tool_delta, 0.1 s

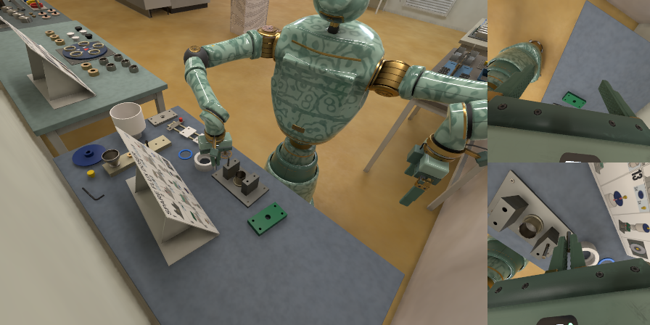R -60 646 605, 0 100 0, -96 0 -27, 7. L 471 464 384, 1 100 -1, -53 0 -85, 110. Base. Camera 792, 5 73 69, 100 -7 0

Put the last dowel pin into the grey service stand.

R531448493500500500493 L500500500500500500500
